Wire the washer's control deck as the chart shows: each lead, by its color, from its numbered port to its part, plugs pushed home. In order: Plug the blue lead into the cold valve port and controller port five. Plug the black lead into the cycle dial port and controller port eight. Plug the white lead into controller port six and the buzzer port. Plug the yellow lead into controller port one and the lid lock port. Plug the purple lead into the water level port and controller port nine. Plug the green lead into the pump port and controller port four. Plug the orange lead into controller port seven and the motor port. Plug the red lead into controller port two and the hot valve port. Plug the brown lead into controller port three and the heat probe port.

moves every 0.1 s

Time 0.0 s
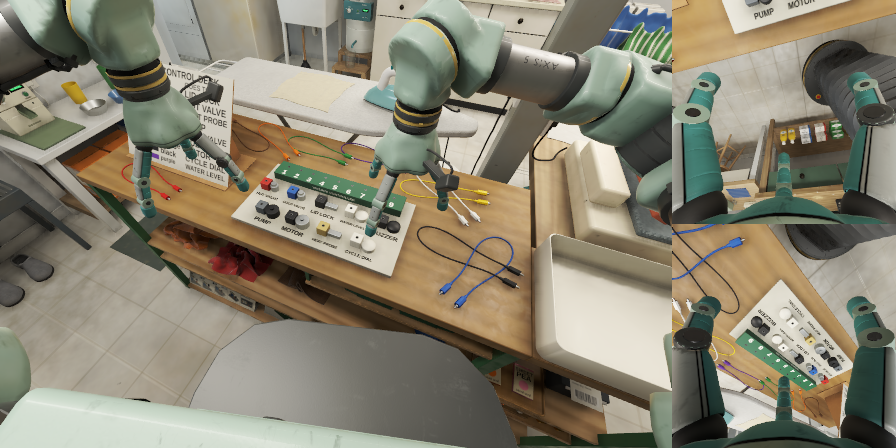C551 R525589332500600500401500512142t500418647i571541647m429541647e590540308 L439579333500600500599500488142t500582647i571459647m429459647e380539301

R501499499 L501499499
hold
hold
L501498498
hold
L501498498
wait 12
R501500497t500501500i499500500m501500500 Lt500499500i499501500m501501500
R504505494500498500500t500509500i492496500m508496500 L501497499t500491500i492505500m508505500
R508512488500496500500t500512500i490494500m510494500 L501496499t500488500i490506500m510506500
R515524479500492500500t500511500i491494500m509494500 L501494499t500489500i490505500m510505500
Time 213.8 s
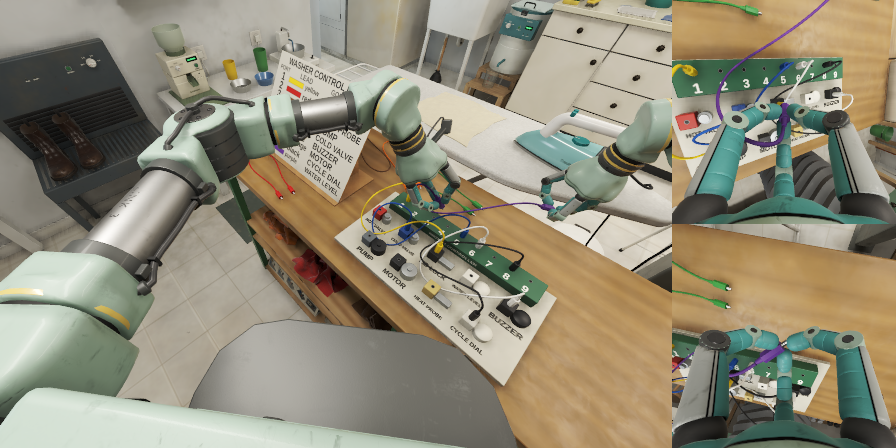C551 R619616350488599512536516408011t500485632i511506631m489507632e631557272 L549604347552585492579448467007t500512646i510494646m490494645e451557329

R432453491499498517500 L442486498511517515500e472468501
R430460492499498518500 L441487498510517515500e474470500
R426470491499498519500 L441487498509517515500e474471498
R423481491499497520500 L441487498508517516500
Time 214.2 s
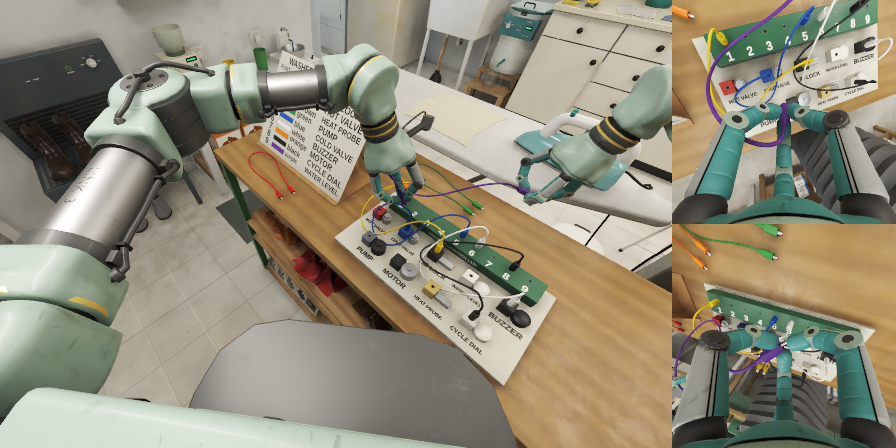C551 R595602348469594511534522409011t500485632i511506631m489507632e630555273 L529600347536593494578467446007t500512646i510494646m490494645e440546329

R420491491500497521500 L441487498508518516500
R418496491500498521500 L442487498507518516500
R418498491500498521500 L442487498506518516500
R420498490500498521500 L443487498505517516500
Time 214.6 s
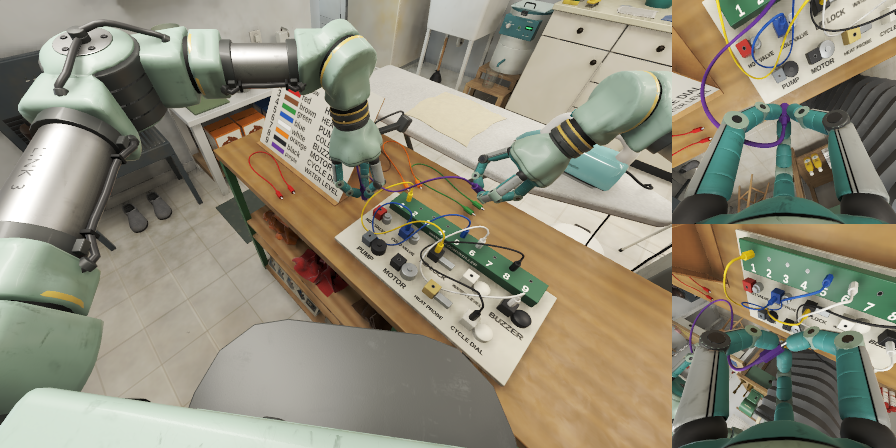C551 R568600345447584509531529409011t500485632i511506631m489507632e628562276 L509596346517598498569486429007t500512646i510494646m490494645e432535327

R426498491500498520500 L447488499504516515500
R440498492500498516500 L457490499503513512500t501475484i472519476m527518477
R456499494500499512500 L469493499502510509500
R475499496i498498499m504494496 L482496498
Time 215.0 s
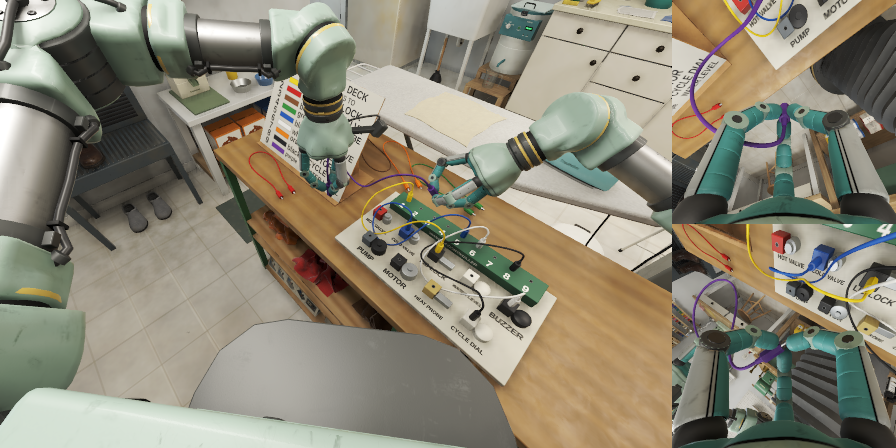C551 R546599343432573508527535410011t500485632i511506631m489507632e624571280 L494593347502600500557499418007t500512646i510495646m490494645e426527324

Ri499498500m503495497
hold
hold
Rm503494497
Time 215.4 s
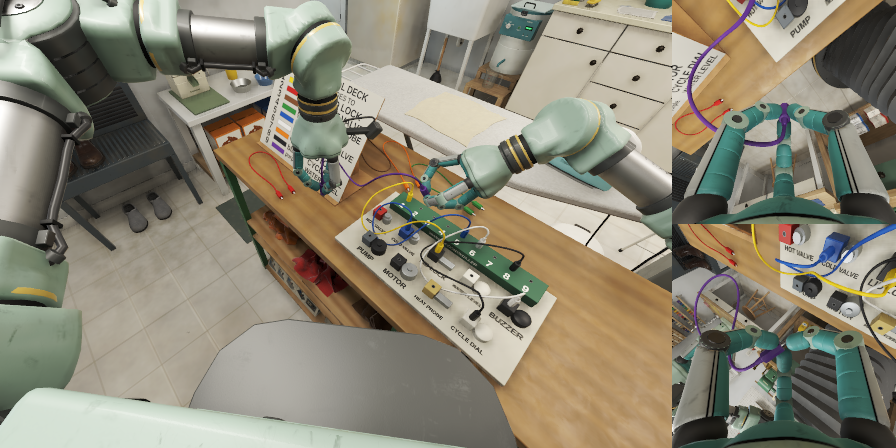C551 R543599342430571508525535410011t500485632i511506632m489507632e623573280 L492593346500600500556500417007t500512646i510495646m490494645e425526323

hold
Ri499498499m504494496 Lt501475484
Lt501475484
R500499499 Lt501475484
L500499499t501475484
Lt501475484
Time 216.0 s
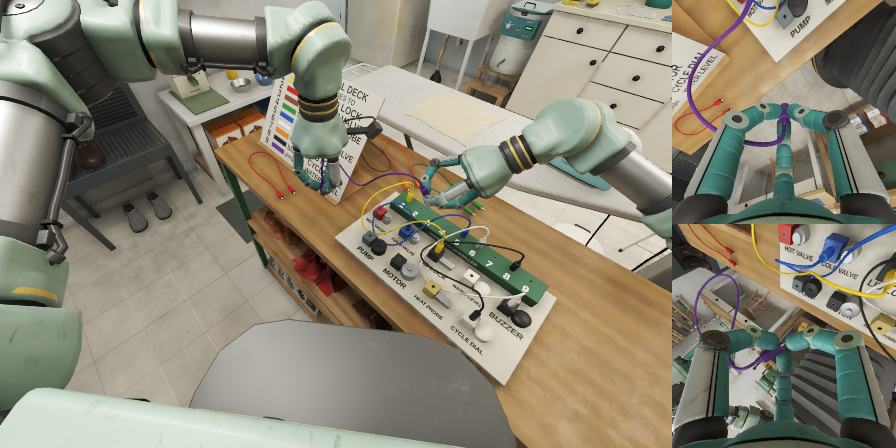C551 R543599342430571508525535410011t500485632i511505632m489506633e623573280 L492593346500600500556500417007t500512646i510495646m490494645e425526323

Rt500506496m505494495 Lt501475484
Ri498498498 Lt501475484
Rm505493495 Lt501475484
Lt501475484 B500500494
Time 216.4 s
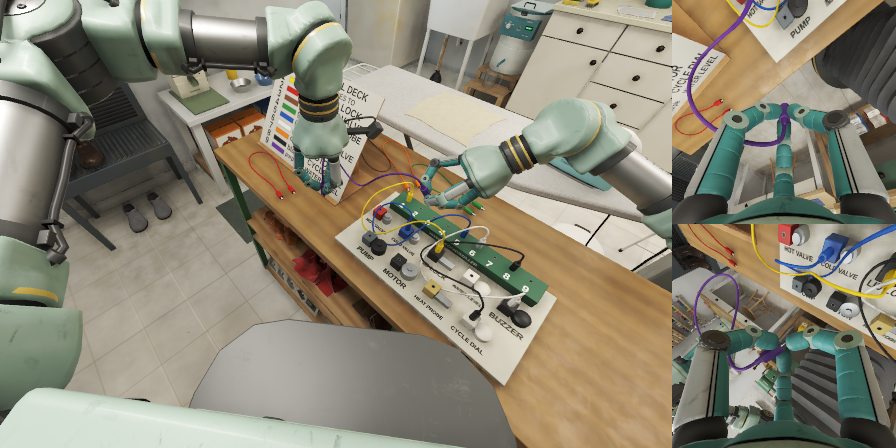C551 R543599342430571508525535410011t500485632i511505632m489506632e623573280 L492593346500600500556500417007t500512646i510495646m490494645e425526323

Lt501475484i471518476 B500500483
Lt501475484 B500500469
Rm506493495 Lt501475484 B500500457
R500499498 Lt501475484 B500501445
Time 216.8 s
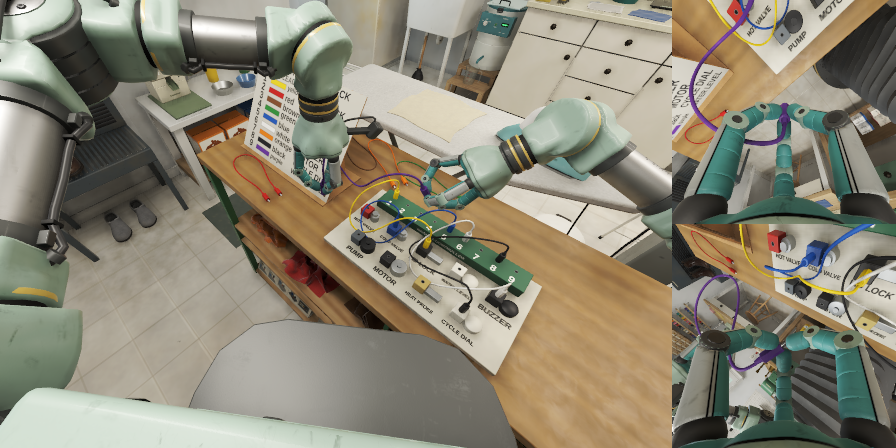C551 R544599342430571508526535410011t500485632i511505632m489506632e623573280 L492593346500600500556500417007t500512646i510495646m490494645e426526323

Lt501475484 B500501435
Lt501475484 B500501427
Lt501475484 B500500422
Lt501475484 B500500419
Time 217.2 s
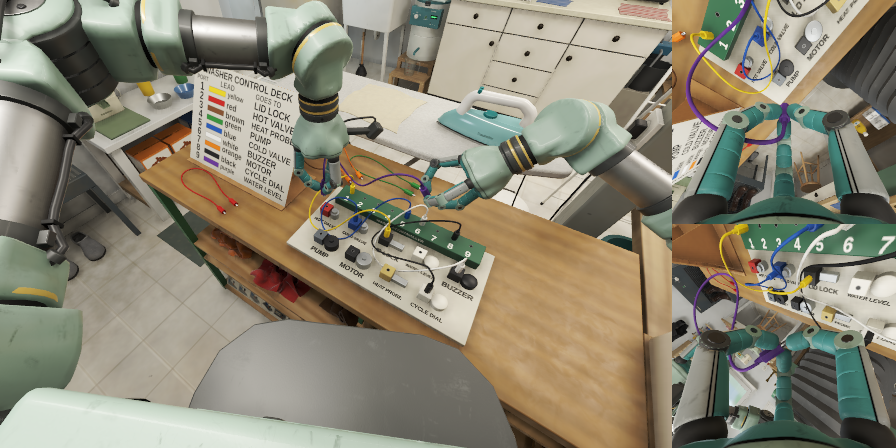C551 R543600342430571508526535410011t500485632i511505632m489506632e623573280 L492593346500600500556500417007t500512646i510495646m490494645e425526323

Lt501475484 B500500417
Lt502475484 B500501417
Lt502475484 B500501420
Lt502475484 B500501426
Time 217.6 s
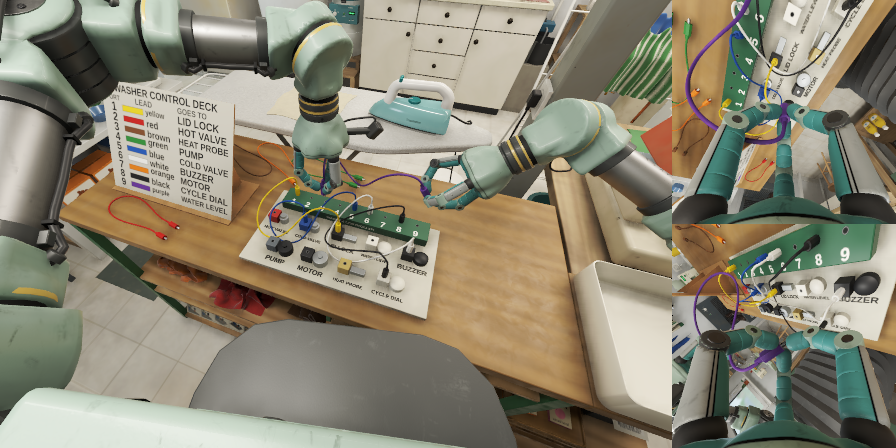C551 R543600342430571508525535410011t500485632i511505632m489506632e623573280 L492593346500600500556500417007t500512646i510495646m490494645e425526323

Lt502475484 B500500434
Lt502475484 B500500444
Lt502475484 B500500454
Lt502475484 B500501466
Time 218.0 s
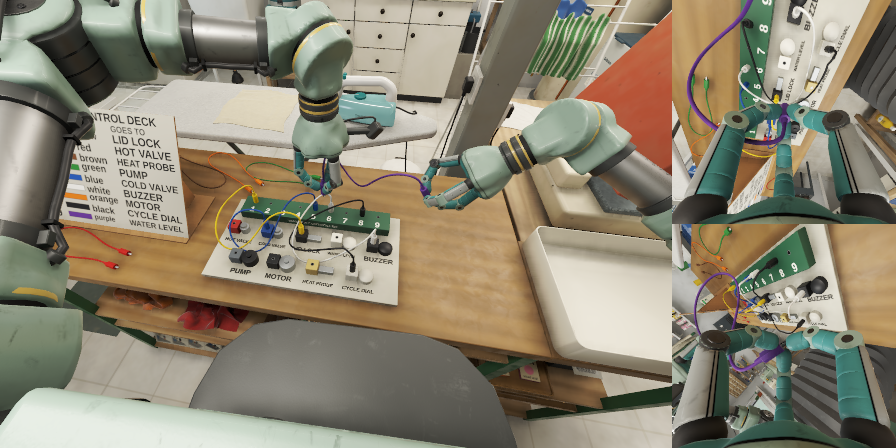C551 R543600342430571508525535410011t500485632i511505632m489506632e623573280 L492593346500600500556500417007t500512646i510495646m490494645e425526324

Lt502475484 B500500479
Lt502475484
Lt502475484m526518478
Lt502475484
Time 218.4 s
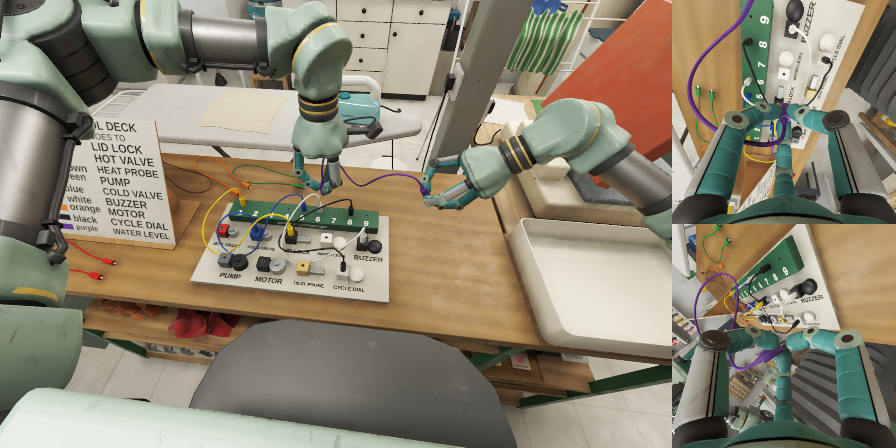C551 R543600342430571508525535410011t500485632i511505632m489506632e623573280 L492593346500600500556500417007t500512646i510495646m490494645e425526324

Lt502475484
Lt502474484
Ri498499499m506493494 Lt502474484
Lt502475484
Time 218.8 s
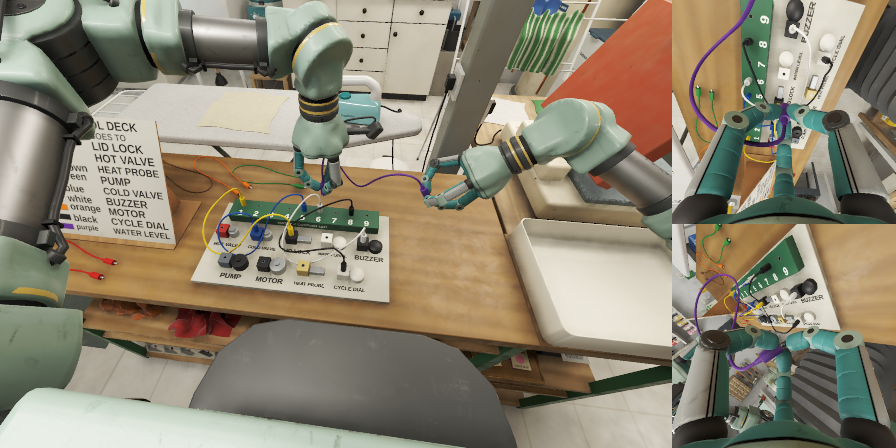C551 R543600342430571508526535410011t500485632i511505632m489506632e623573280 L492593346500600500556500417007t500512646i510495646m490495645e425526324

Lt502475484
Lt502474484
Lt502474483
Lt502475484
Lt502475484
Lt502475484
Lt502474483
Lt502474483
Lt502475484
Lt502475484
Lt502474483
L499504499t502474483
L499511499t502475484
L499526499t502475484
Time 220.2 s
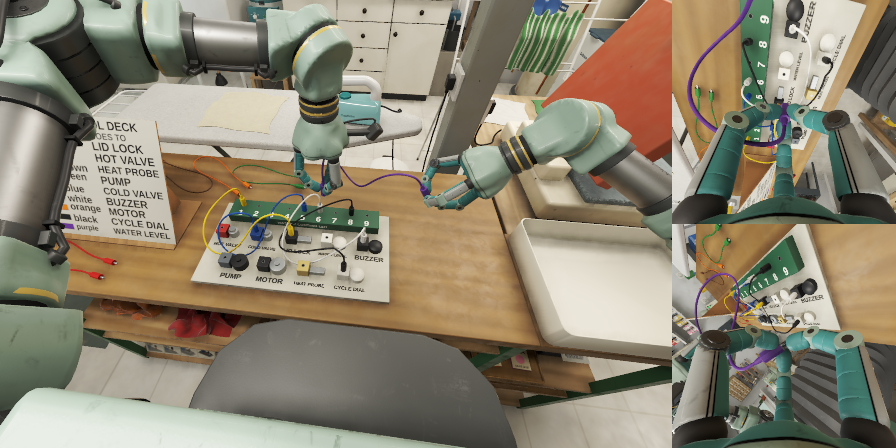C551 R543600342430571508525535410011t500485632i511505632m489506632e623573280 L492594346500600500556500417007t500512646i510495646m490495645e425527324

Ri499499500 L500540500t502474483
L500551500t502474483
L500557500500501500500t502475483
L500554499t502475484
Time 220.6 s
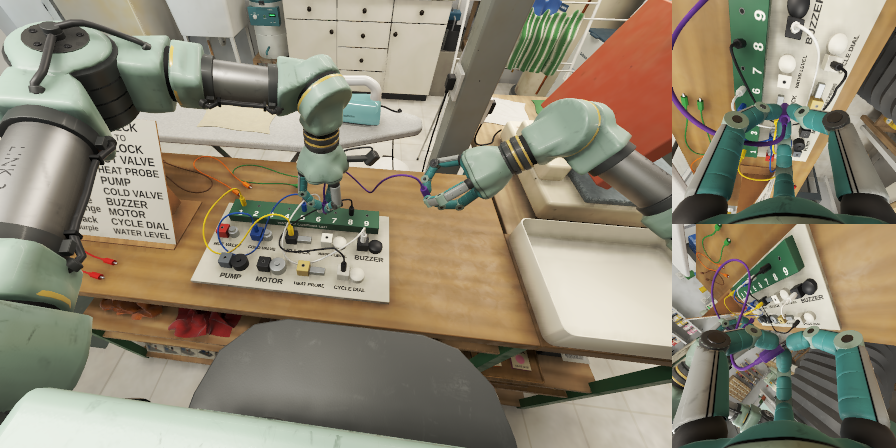C551 R543600342430571508525535410011t500485632i511505632m489506632e623573280 L492610347500600500555500417007t500512646i510495646m490495645e426537326

L500548499t502475484
L499538499t502475484
L499531499t502475484
L499524499t502475484
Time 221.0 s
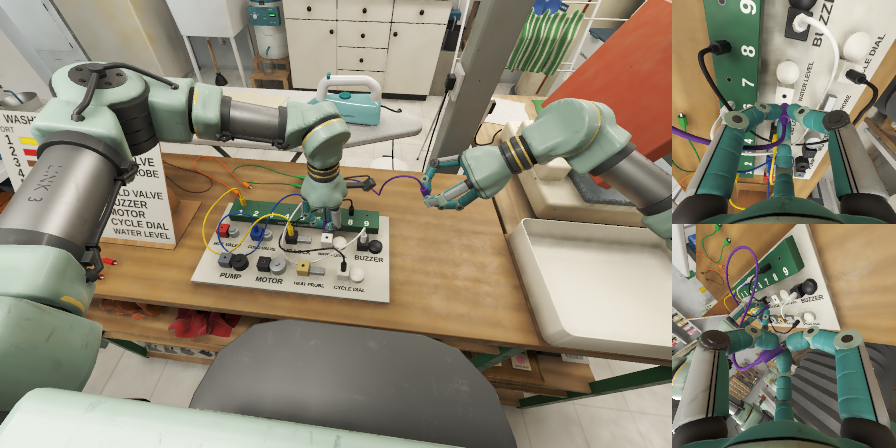C551 R543600342430571508526535410011t500485632i511505632m489506632e623573280 L492625347500600500555500416007t500512646i510495646m490495645e427546327

L499520498t502475484
L499517499t502475484
L499515499t502475484
L499512499t502475484
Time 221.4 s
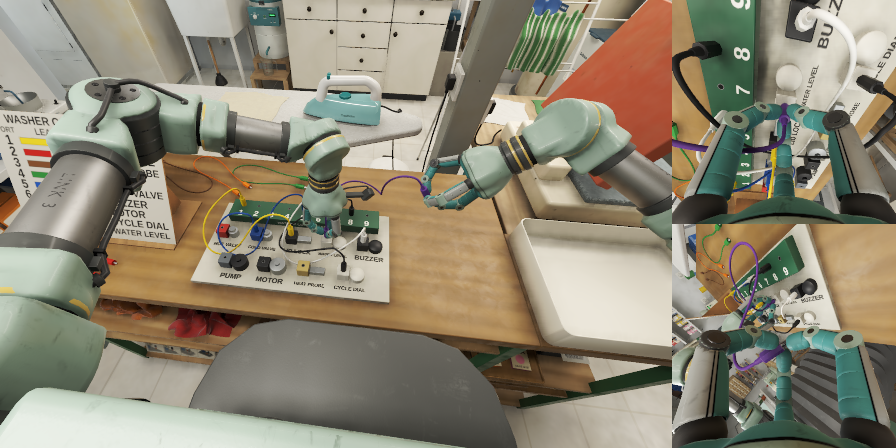C551 R543600342430571508526535410011t500485632i511505632m489506632e623573280 L492631347500600500555500416007t500512646i510495646m490495645e428550328

L499511498t502475484
L499510498i470517475m529516476
hold
hold
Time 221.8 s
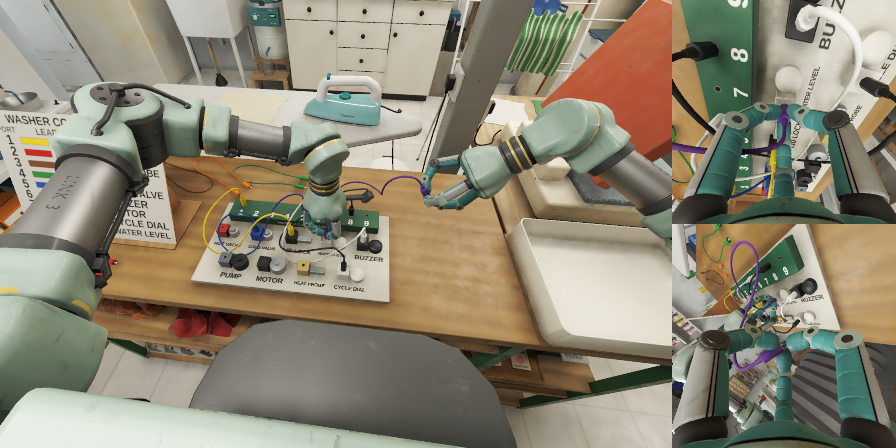C551 R543600343430571508526535410011t500485632i511505632m489506632e623573281 L493632347500600501555501416007t500512646i509494645m490494645e428551328

hold
L499505499t500479487i475515480m525515481
L499504499t500492495i488508492m511507492
L499503499t500505500i504498500m496498500
Lt500509501i509495501m491495501
L499501498t500509501i510494501m491494502
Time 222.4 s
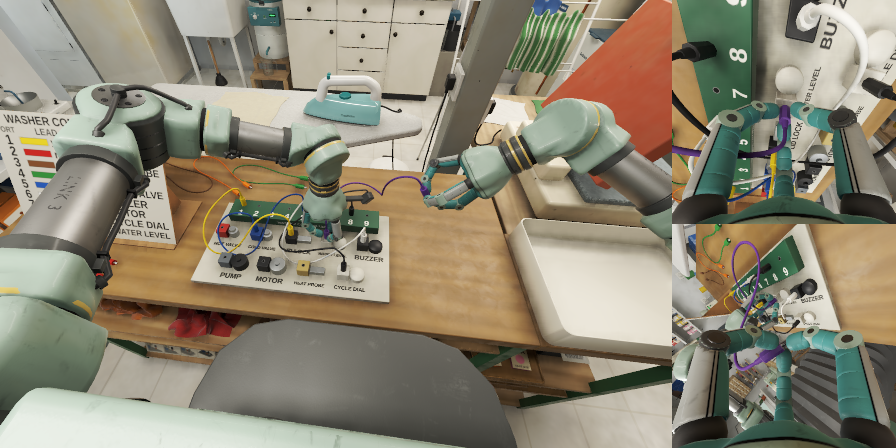C551 R543600343430571508526535410011t500485632i511505632m489506632e623573280 L492633347500600500555500416019t500519646i515491646m485491645e428552328

Lt500506501i508496502
L499495498t500501500i503499501m498499501
L499494498
L499489499i499500500
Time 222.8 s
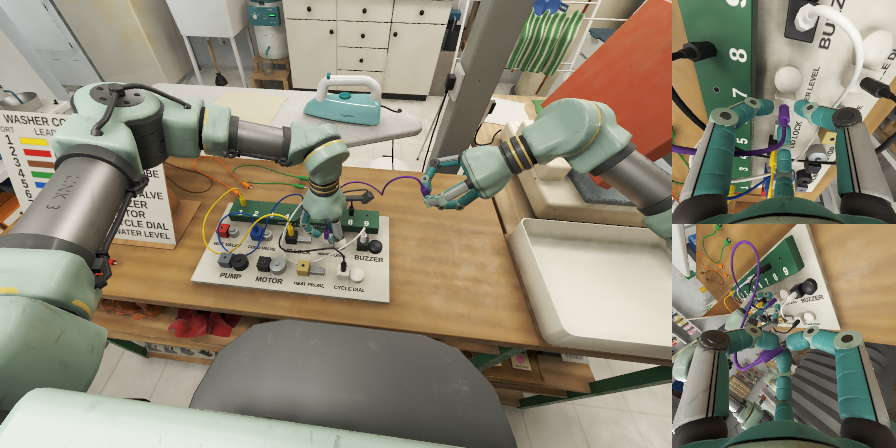C551 R543599342430571508525535410011t500485632i511505632m489506632e623573280 L492632347500600500555500416028t500522646i519489647m481489647e428551328

L499482499t500503500i502498500m497499500
L499470499
L500459499500499499500i502499500
L506448498499495495500m499499500
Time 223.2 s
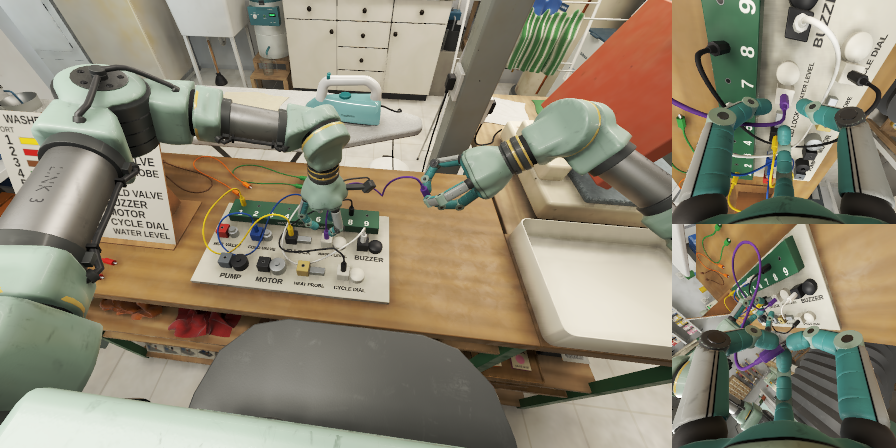C551 R543600342430571508525535410011t500485632i511505632m489506632e623573280 L493623347501600500555500417033t500525646i521487647m478488647e427546327

L513442498498489490500
L526440497495479482500
L537443496492471474500
L547445496487465468500
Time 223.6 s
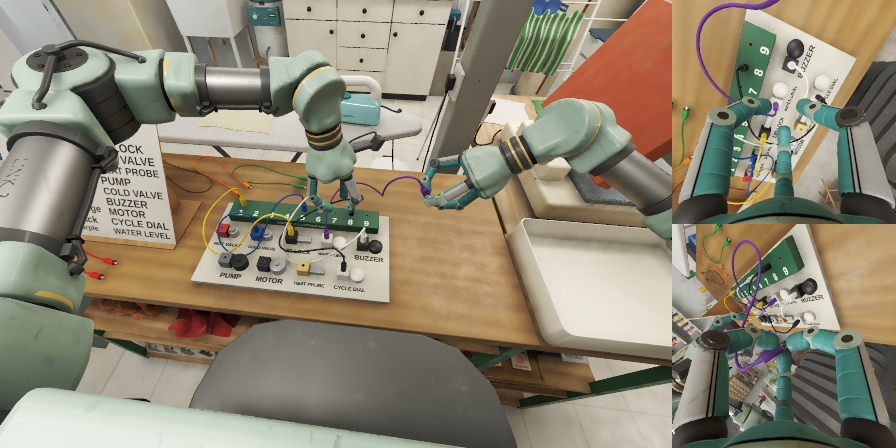C551 R543600342430571508525535410011t500485632i511505632m489506632e623573280 L503603346522597497572482433033t500525646i521488647m478488647e423540326

L551448495482462466500
L552450495478463466500
L549454495476466468500
L540462496479474474500
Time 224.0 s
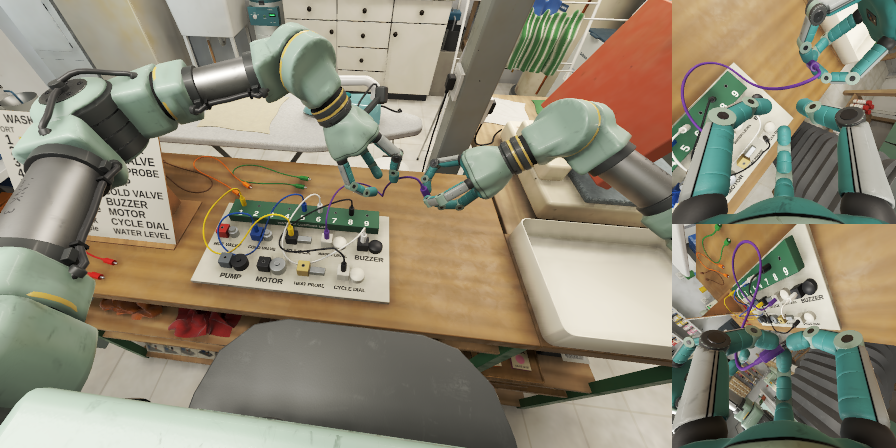C551 R543600342430571508526535410011t500485632i511505632m489506632e623573280 L521586344559580493577441475034t500525646i521488647m478488647e420549326

L528472497484482481500
L516484498490490489500
L506492498495496494500
hold
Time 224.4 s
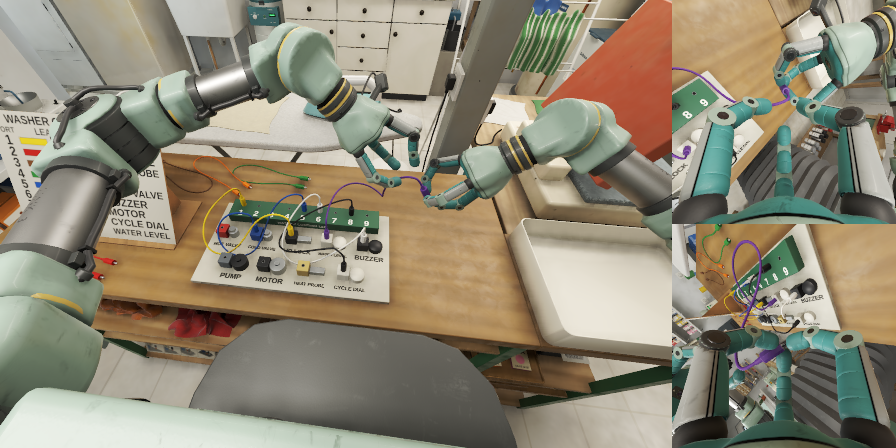C551 R543600342430571508526535410011t500485632i511505632m489506632e623573280 L527581344570571492570430492034t500525646i521488647m478488647e421554326

hold
hold
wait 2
L506498498501500503500
L515496497501499507500
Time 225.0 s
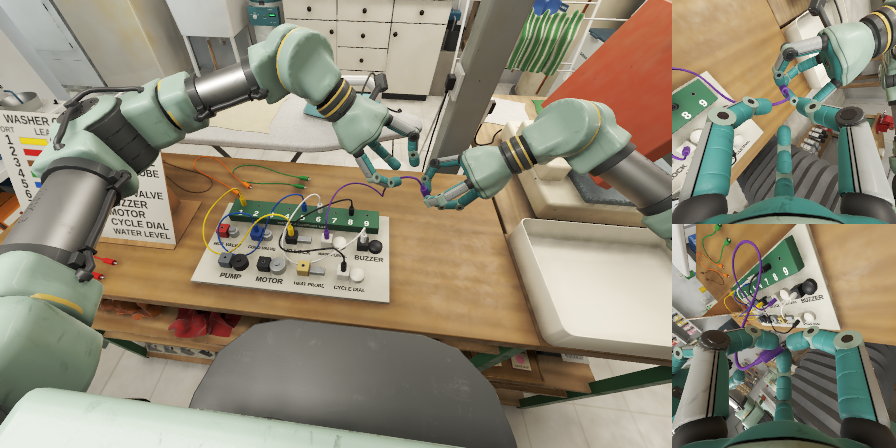C551 R543600342430571508526535410011t500485632i511505632m489506632e623573280 L527581344570571491570430492034t500525646i521488647m478488647e421555326

L528494495502499513500
L537495494503499517500
L537501494503500516500
L529510495502499513500
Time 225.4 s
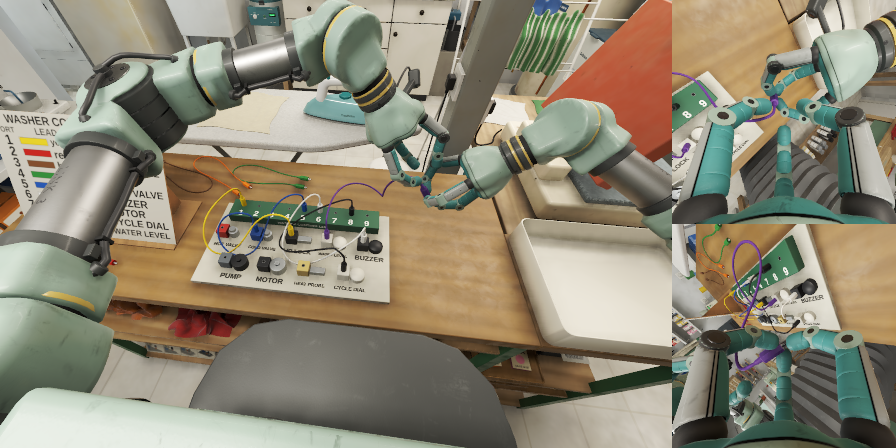C551 R543600342430571508526535410011t500485632i511505632m489506632e623573280 L538580343557582494581442491034t500525646i521488647m478488647e437544329

L512518497
L498521499t500497500i498501500m503501500
L490521500t500496499i494504498m506504498
L491519500t500497500i497502500m503502500
